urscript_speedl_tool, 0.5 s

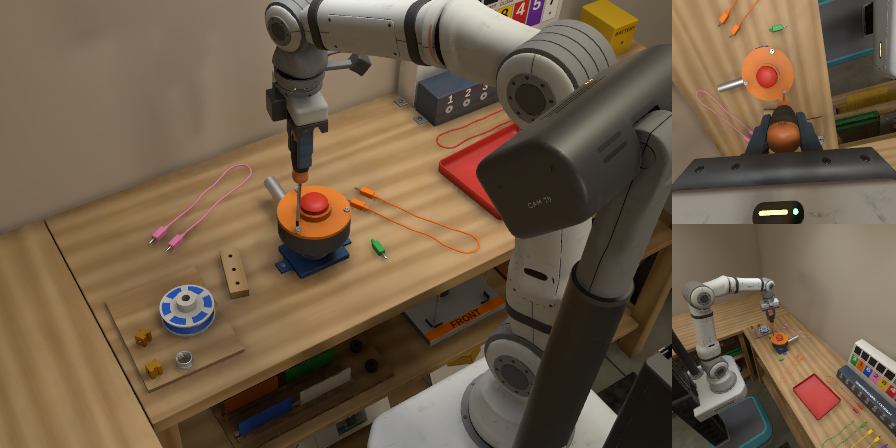R -35 793 941, 0 100 1, 35 1 -94, 31. Base. Camera 1920, 2 71 71, 100 -2 0

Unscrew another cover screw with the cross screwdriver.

speedl(in_tool([-0.006, 0.007, 0.000, 0.00, 0.00, 2.17]), a=5)
rq_move(204)
set_base([0.000, 0.000, 0.000])
